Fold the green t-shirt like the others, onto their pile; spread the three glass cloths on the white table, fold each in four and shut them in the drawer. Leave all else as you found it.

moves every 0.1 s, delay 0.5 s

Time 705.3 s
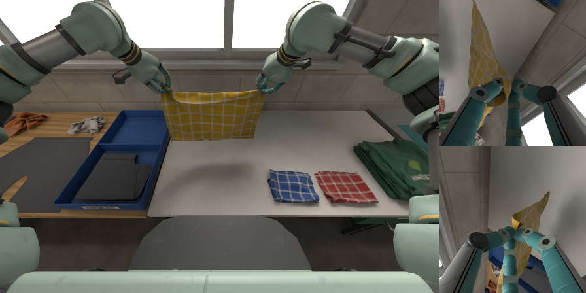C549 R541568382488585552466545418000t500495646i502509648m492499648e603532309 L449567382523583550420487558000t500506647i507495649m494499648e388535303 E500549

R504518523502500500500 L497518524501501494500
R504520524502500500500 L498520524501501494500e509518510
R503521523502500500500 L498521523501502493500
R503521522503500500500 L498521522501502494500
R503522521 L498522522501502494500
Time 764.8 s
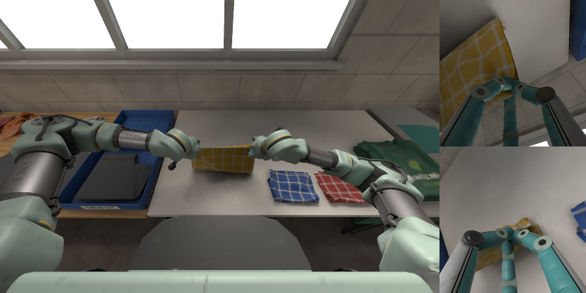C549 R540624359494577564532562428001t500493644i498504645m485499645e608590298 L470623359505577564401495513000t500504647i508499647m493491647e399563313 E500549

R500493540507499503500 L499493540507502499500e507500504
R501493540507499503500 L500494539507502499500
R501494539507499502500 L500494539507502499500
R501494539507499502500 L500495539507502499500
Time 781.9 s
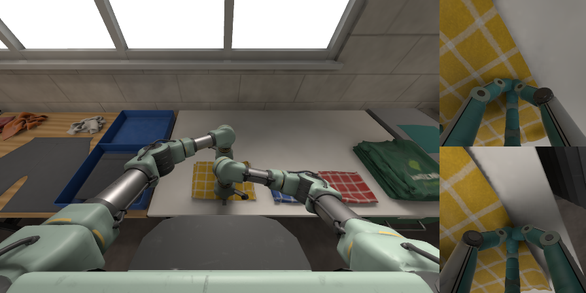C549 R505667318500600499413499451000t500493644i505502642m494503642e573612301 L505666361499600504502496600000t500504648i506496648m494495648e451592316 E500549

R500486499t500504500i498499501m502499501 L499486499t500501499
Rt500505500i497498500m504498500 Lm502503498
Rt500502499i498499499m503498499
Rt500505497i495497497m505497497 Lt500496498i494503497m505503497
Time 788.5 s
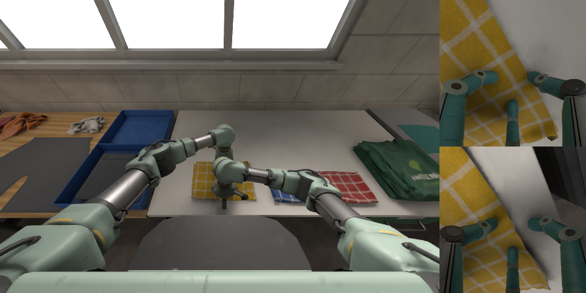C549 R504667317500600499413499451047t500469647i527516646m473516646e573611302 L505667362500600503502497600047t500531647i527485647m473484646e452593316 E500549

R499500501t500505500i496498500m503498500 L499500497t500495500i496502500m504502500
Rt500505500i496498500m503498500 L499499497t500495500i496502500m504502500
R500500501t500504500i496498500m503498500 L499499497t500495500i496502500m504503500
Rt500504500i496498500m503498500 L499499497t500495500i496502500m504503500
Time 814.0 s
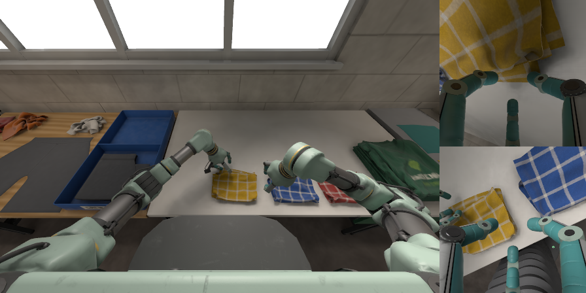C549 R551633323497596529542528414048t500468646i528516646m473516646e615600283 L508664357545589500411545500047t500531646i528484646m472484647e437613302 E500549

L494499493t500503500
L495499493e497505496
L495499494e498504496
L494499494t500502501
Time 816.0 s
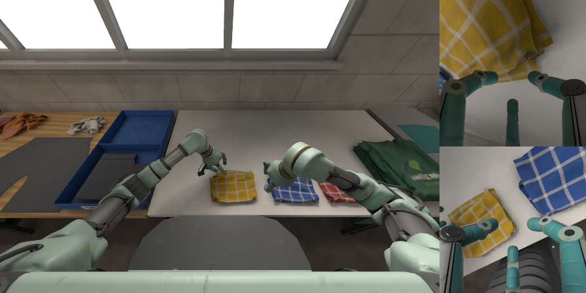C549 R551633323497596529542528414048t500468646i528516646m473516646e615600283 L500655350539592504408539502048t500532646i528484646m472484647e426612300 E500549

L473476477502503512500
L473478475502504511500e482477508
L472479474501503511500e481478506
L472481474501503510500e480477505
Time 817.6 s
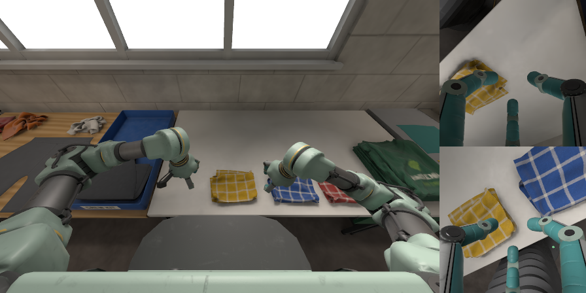C548 R551633323497596529542528414048t500468646i528516646m473516646e615600283 L468630323501599514401499513048t500532646i528484646m472484647e400585307 E500549

B497495500
L500498498 B494489500
B491483500
R503499497500500501500 B487478500
B484472500
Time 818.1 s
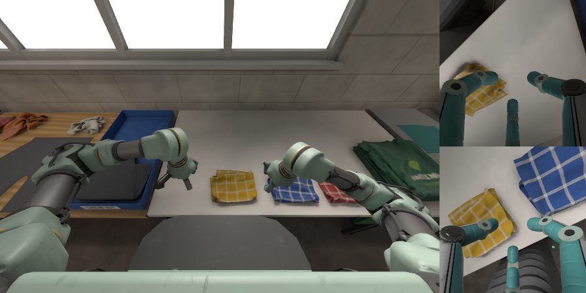C549 R551633323497596529542527414048t500468646i528516646m473516646e615600283 L467630323499599514401498513048t500532646i528484646m472484647e399584307 E500549

B481467500
B479462500
B476457500
B473453500
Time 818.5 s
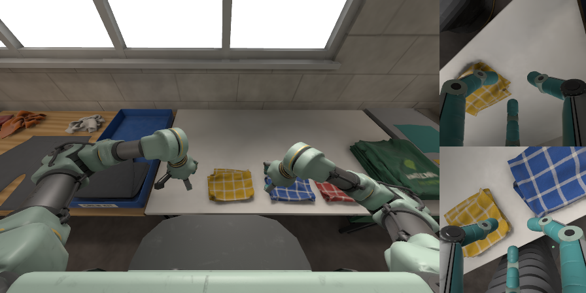C549 R552633322497596529542527414048t500468646i528516646m473516646e615600283 L468630322500599514401498513048t500532646i528484646m472484647e399583307 E500549

B471449500
B469446499
B468443499
B466440500
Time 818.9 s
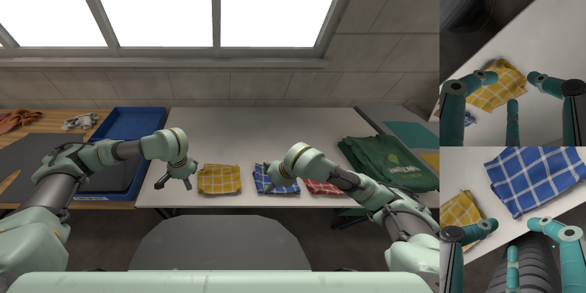C549 R551633322497596529542527414048t500468646i528516646m473516646e616600283 L468630322500599514401498513048t500532646i528484646m472484647e400583306 E500549

B465438500
B464437500
B464436500
B463435500
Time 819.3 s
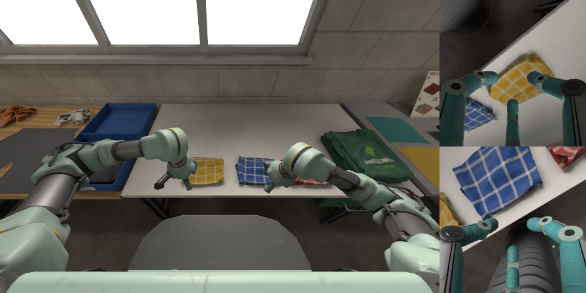C549 R551633322497596529542527414048t500468646i528516646m473516646e613600284 L467630322500599514401498513048t500532646i528484646m472484647e396583308 E500549

B463435500
B464436500
B464437500
B465439499
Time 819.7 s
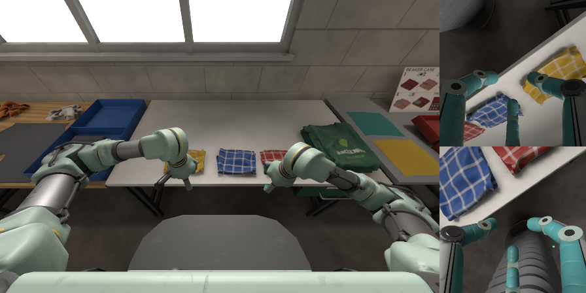C549 R551633322497596529542527414048t500468646i528516646m473516646e612600285 L467629322500599514401498513048t500532646i528484646m472484647e396583309 E500549

B466441500
B468443500
B470446500
B472450499
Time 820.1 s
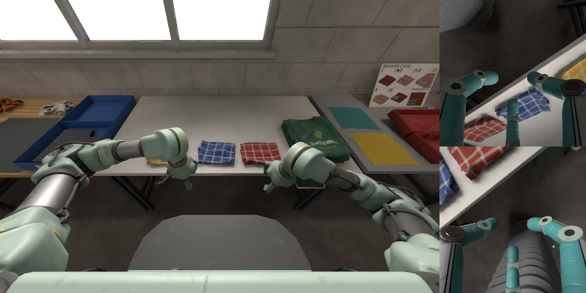C548 R551633323496596529542528414048t500468646i528516646m473516646e612600285 L467629323499599514401498513048t500532646i528484646m472484647e395583309 E500549

B474455500
B477459500
B479463500
B482468500
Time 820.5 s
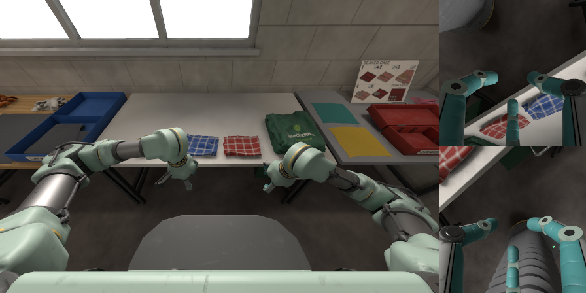C548 R551633323496596529542528414048t500468646i528516646m473516646e612600285 L467629323499599514401498513048t500532646i528484646m472484647e396583309 E500549

B485474500
B488479500
B491484500
B495490500
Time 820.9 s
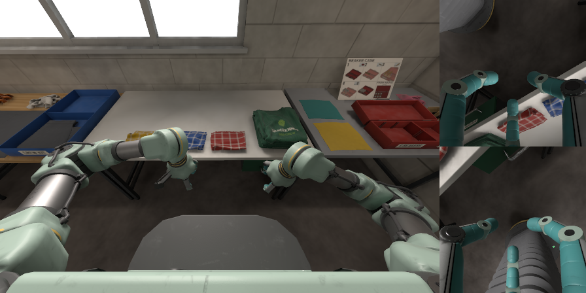C548 R551633323496596529542528414048t500468646i528516646m473516646e612600285 L467629323499599514401497513048t500532646i528484646m472484647e396584308 E500549

hold
hold
hold
hold
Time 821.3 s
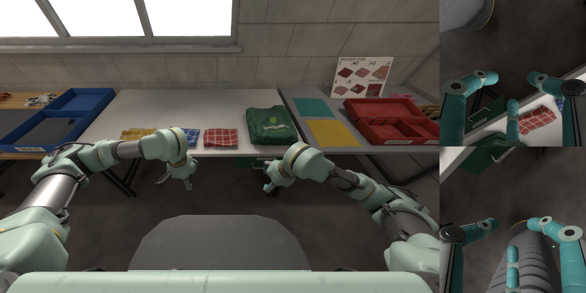C548 R550633323496596529542528414048t500468646i528516646m473516646e613600284 L467629323499599514401497513048t500532646i528484646m472484647e397584308 E500549

hold
hold
hold
hold
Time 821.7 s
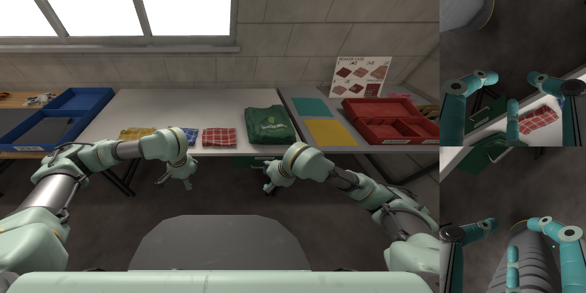C548 R551633323496596529542527414048t500468646i528516646m473516646e615600283 L467630323499599514401498513048t500532646i528484646m472484647e399584307 E500549

hold
hold
hold
hold
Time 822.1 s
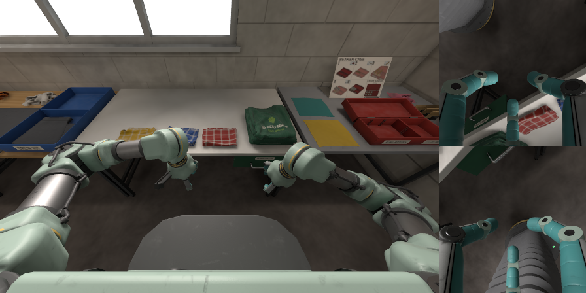C548 R551633323496596529542528414048t500468646i528516646m473516646e615600283 L467629323499599514401498513048t500532646i528484646m472484647e399583307 E500549

R504503503502502500500t500504500i497498500m503498500
R509508509503504501500i496498500m504497500
R516516517506507502500t500501500i499500500m501499500
R520522524507510503500t500506499i492496498m507495498
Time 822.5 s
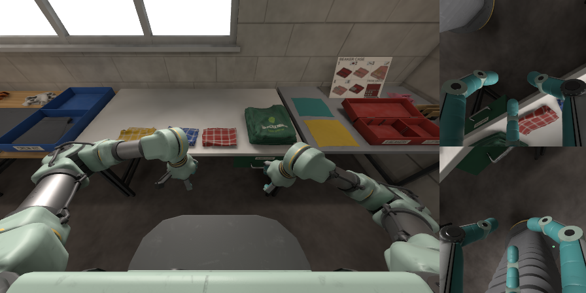C549 R551633323496596529542527414048t500468646i528516646m473516646e615600283 L467630323499599514401498513048t500532646i528484646m472484647e399583307 E500549

R522527527509511503500t500501500i499499500m501499500
R521530529509511503500t500508498i491494497m510494497
R519532529510511502500t500498501i502501501m498501501
R516533530509511502500e488525479
R513534530509510503500m495503502
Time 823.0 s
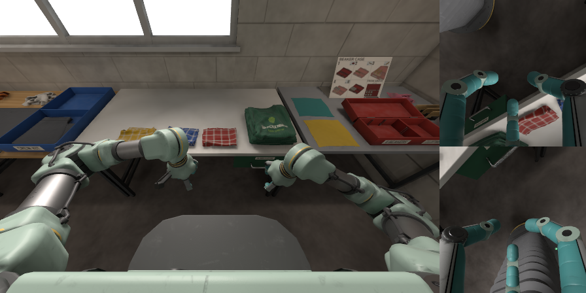C548 R553636325497595531539530413041t500472646i525514646m475514646e616603279 L467629323500599514401498513048t500532646i528484646m472484647e399583307 E500549

R511535531508509503500
R509536530508507503500
R508536530507507503500
R506537529506506503500
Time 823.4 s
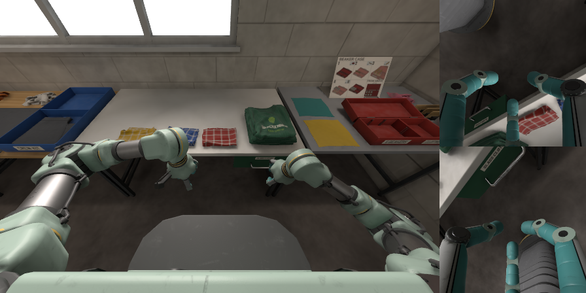C548 R560645335498592540527539412029t500477645i519511645m481510645e615610270 L467629323499599514401498513048t500532646i528484646m472484647e399583307 E500549

R505538529506505503500
R504539528506505503500e480514503
R503539528506505504500e478514505
R502539528505505504500e476513508
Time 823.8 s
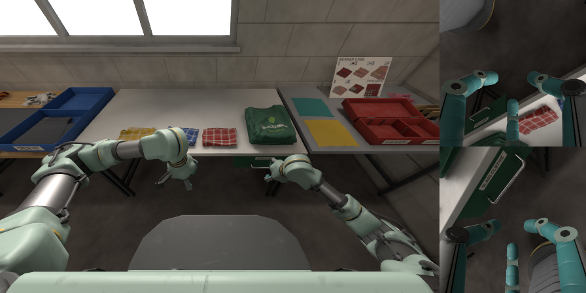C548 R564657345499588548516547413038t500473647i523513646m477513647e611617265 L467629323499599514401498513048t500532646i528484646m472484647e399583307 E500549

R502537527505504503500
R500532523504504502500
R499525518504503502500
R499515511
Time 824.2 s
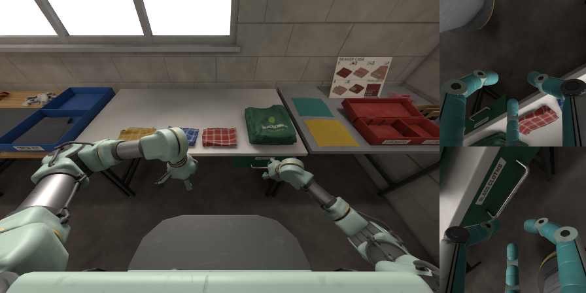C548 R567669355500585553509553416038t500473647i524513646m477513647e606621265 L467629323499599514401498513048t500532646i528484646m472484647e399583307 E500549

hold
hold
hold
hold
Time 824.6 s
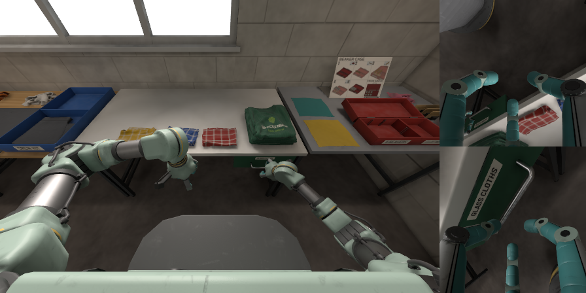C548 R568682364500582557503557418038t500473647i524513646m477513647e599624268 L467629323499599514401498513048t500532646i528484646m472484647e399583307 E500549

hold
hold
hold
R500498499
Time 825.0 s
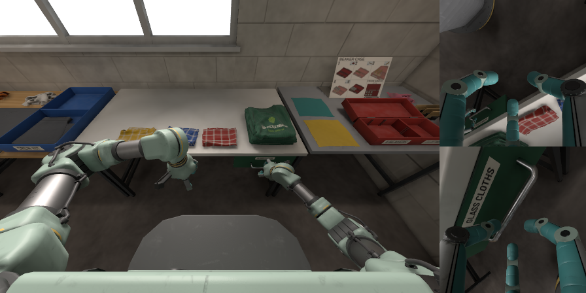C548 R568686367500581559500559419038t500473647i524513646m477513647e597625269 L467629323499599514401498513048t500532646i528484646m472484647e399583307 E500549

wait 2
R500500501
R500503503
R500507506
R499510508
R499512509
R500512510
R500512510
R500511510
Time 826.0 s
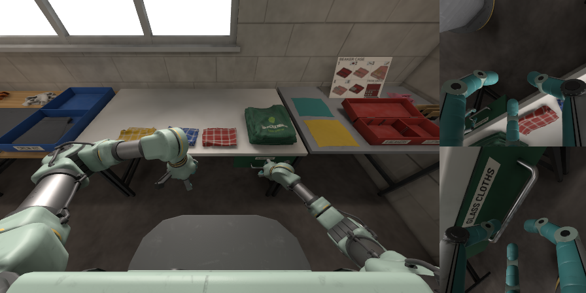C548 R568687368500581559500559419038t500473647i524513646m477513647e596625269 L467629323499599514401498513048t500532646i528484646m472484647e399583307 E500549

R499510508
R500507507
hold
R500501501
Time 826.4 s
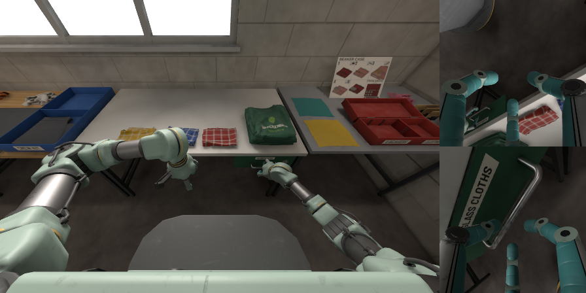C548 R568691371500581559501559419038t500473647i524513646m477513647e594625272 L467630323499599514401498513048t500532646i528484646m472484647e399583307 E500549

hold
R500499499
hold
hold
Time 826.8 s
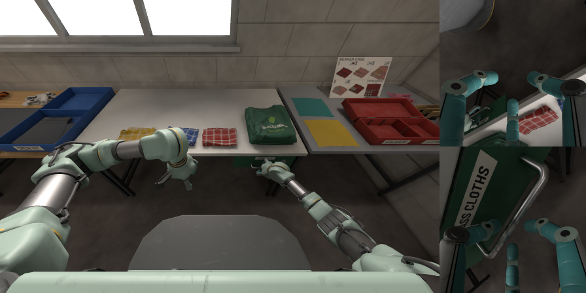C549 R568694374500581559500559419038t500473647i524513646m477513647e591625276 L467630323499599514401498513048t500532646i528484646m472484647e399583307 E500549

Rt500506500i496498500m505498500
hold
Rt500506500i496498500m505497500
Rt500506500i496498500m505497500
Rt500506500i496498500m505497500
Rt500503500i496498500m505497500
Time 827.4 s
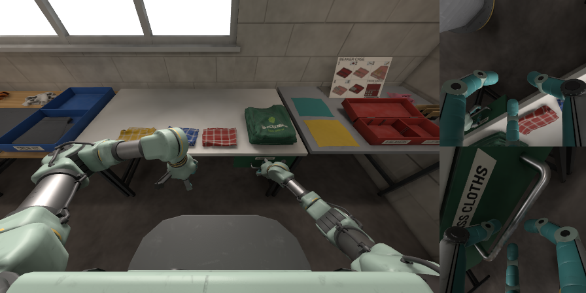C548 R568695375500581559501559419038t500473647i524513646m477513647e590625276 L467629323499599514401498513048t500532646i528484646m472484647e399583307 E500549

Rt500500499i496498500m505497500
Ri496498500m505497500
Ri496497500m505497499
Ri496497500m505497500
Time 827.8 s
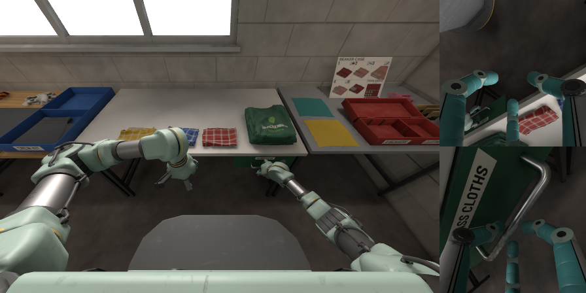C549 R568695375500581559500559419026t500480647i519511646m482511647e590625276 L467629323499599514401498513048t500532646i528484646m472484647e399583307 E500549

Ri496497500m505497500
Ri496498500m505497500
Ri495498500m505496499
Ri495497500m501499499
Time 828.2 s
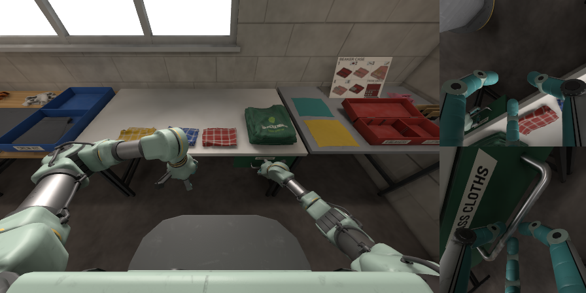C549 R568695375500581559500559419018t500480647i515509647m488507647e590625276 L467630323499599514401498513048t500532646i528484646m472484647e399583307 E500549

Ri495497500
Ri498498498m503497498
Rt500513494i485491489m518489489
Rt500524487i473483476m530482475
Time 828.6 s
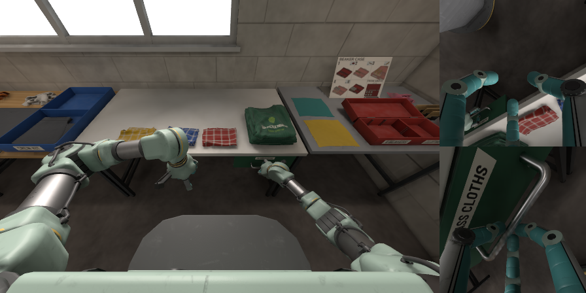C549 R568695375500581559501559419012t500480647i510506647m492505648e590625276 L467630323499599514401498513048t500532646i528484646m472484647e399583307 E500549

Rt500531480i466480465m536478463
Rt500530481i466480466m535479464
Ri467481467
hold
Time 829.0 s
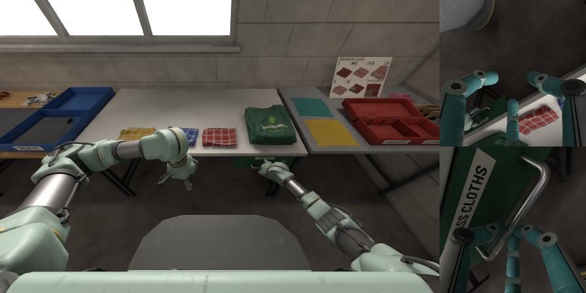C549 R568695375500581559500559419009t500480647i507505647m493505647e590625276 L467629323499599514401498513048t500532646i528484646m472484647e399583307 E500549

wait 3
Rt500528482
hold
hold
R500498497
R500498496
R500499493t500527484m534479465
R500501492t500520488i469482470m532481468
R500501489t500521488i468481469m532480467
R500501487t500522487i468481468m533480466
R500501486t500523486i467481467m534480465
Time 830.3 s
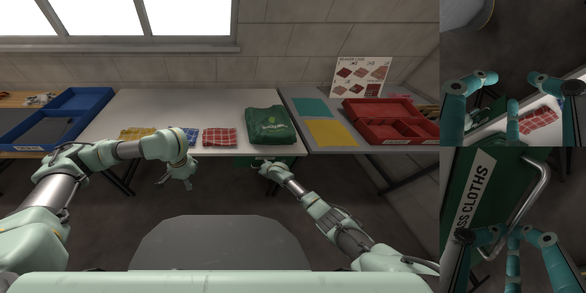C548 R568695375500581559500559419003t500484645i505503645m496504646e590625276 L467629323499599514401498513048t500532646i528484646m472484647e399583307 E500549

R500501487
R500501488
R500501490
hold
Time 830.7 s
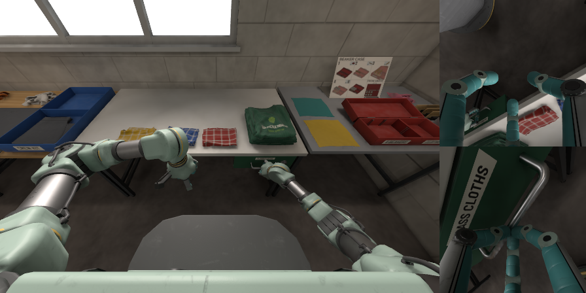C549 R568695373500580560500560420000t500487643i506503646m496503646e591625274 L467630323499599514401498513048t500532646i528484646m472484647e399583307 E500549

hold
hold
hold
R500501493
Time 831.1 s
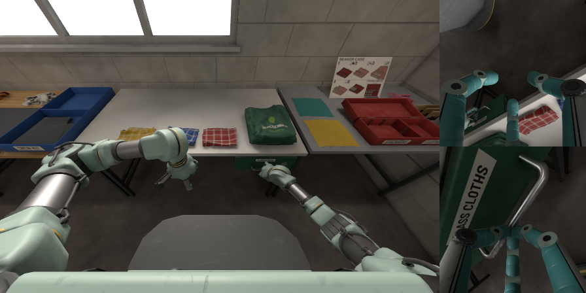C548 R568695370500580560500560420000t500487643i506503646m496503646e593626271 L467629323499599514401498513048t500532646i528484646m472484647e399583307 E500549

R500501488
R500501482
R500501477e504506483
R500501474
R500501472
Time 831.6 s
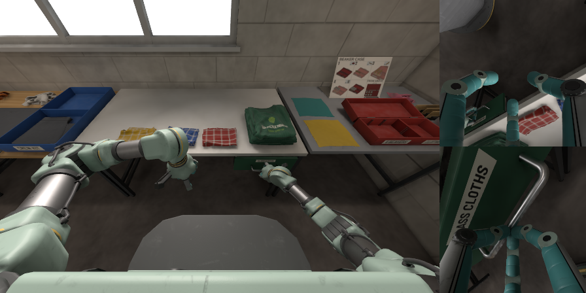C549 R568695369500580560500560420000t500487643i506503646m496503646e593626271 L467630323499599514401498513048t500532646i528484646m472484647e399583307 E500549

R500501472
R500501472
R500501472
R500501472
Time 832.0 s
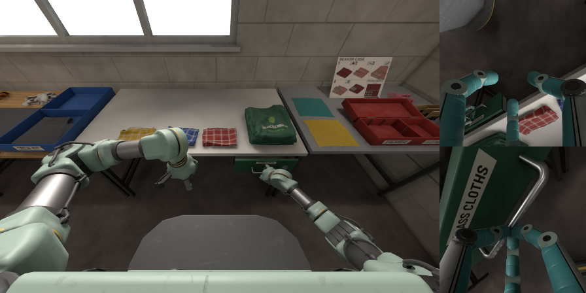C549 R568695364500580560500560420000t500487643i506503646m496503646e595627267 L467629322500599514401498513048t500532646i528484646m472484647e399583307 E500549

R499501473
R499501473
R499501472
R499501472
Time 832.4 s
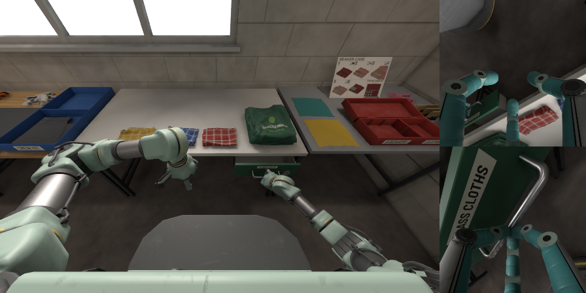C548 R568694356500580560500560420000t500487643i506503646m496503646e597628260 L467629323500599514401498513048t500532646i528484646m472484647e399583307 E500549

R499501472e504501479
R499501472e503501479
R499501472e503501479
R499501472
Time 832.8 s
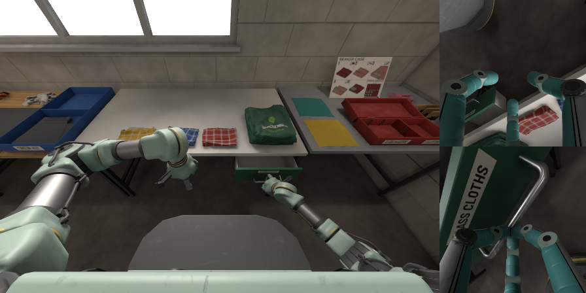C548 R568695348500580560500560420000t500487643i506503646m496503646e600629252 L467629323499599514401498513048t500532646i528484646m472484647e399583307 E500549

R499501472
R499501472
R499501472
R499501473
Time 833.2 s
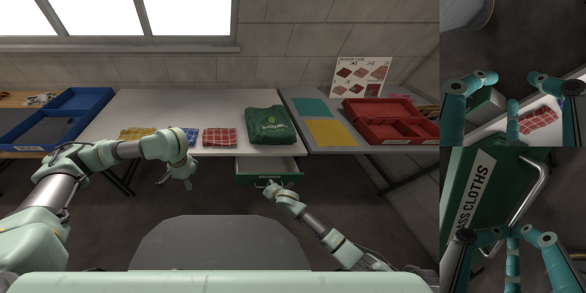C548 R568695340500580560500560420000t500487643i506503646m496503646e602629245 L467630323499599514401498513048t500532646i528484646m472484647e399583307 E500549

R499501476
R499501480
hold
R499501492
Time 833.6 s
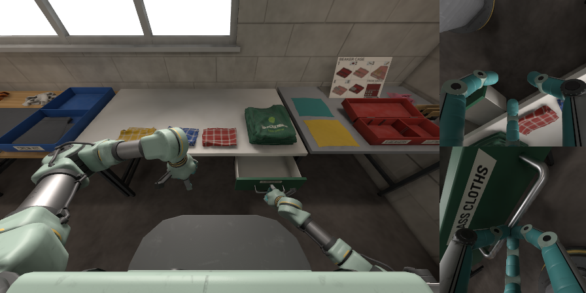C548 R568695332500580560500560420000t500487643i506503646m496503646e604629239 L467629323499599514401498513048t500532646i528484646m472484647e399583307 E500549

hold
hold
R499501494
R499501492
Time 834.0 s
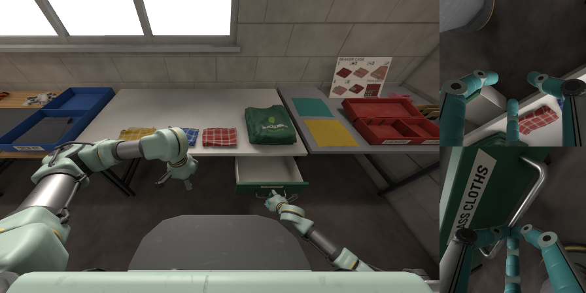C548 R568695326500580560500560420000t500487643i506503646m496503646e605628235 L467629323499599514401498513048t500532646i528484646m472484647e399583307 E500549

R499501489
R499500487
R499500486
R499500485
R499500485
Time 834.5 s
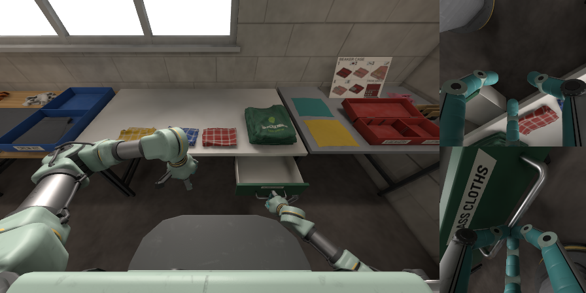C548 R568695325500580560500560420000t500487643i506503646m496503646e605628234 L467630323499599514401498513048t500532646i528484646m472484647e399583307 E500549

R499500485
R499500485e499500489
R499500485
R499500485
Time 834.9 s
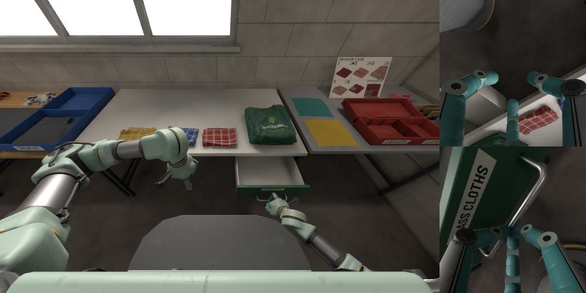C548 R568695322500580559500559420000t500487643i506503646m496503646e606627231 L467629323499599514401498513048t500532646i528484646m472484647e399583307 E500549

R499500486
R499500489
hold
hold
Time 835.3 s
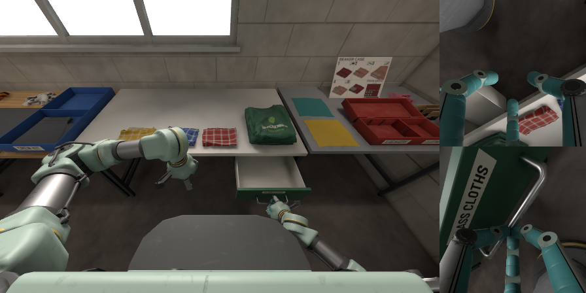C548 R568695318500580559500559420000t500487643i506503646m496503646e607627228 L467629323499599514401498513048t500532646i528484646m472484647e399583307 E500549

hold
hold
R499500493
R500500490
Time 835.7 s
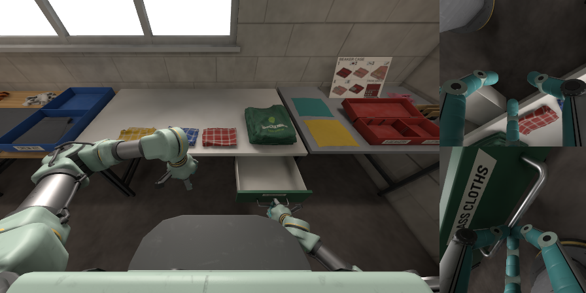C548 R568695315500580559500559420000t500487643i506503646m496503646e607626225 L467629323499599514401498513048t500532646i528484646m472484647e399583307 E500549

R500500487
R500500486
R500500485
R500500485
R500500485
R500500486
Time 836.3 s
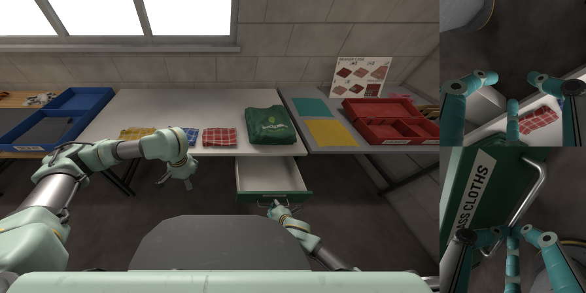C548 R568695313500581559500559419000t500487643i506503646m496503646e607626223 L467629323499599514401498513048t500532646i528484646m472484647e399583307 E500549

R500500489
hold
hold
hold
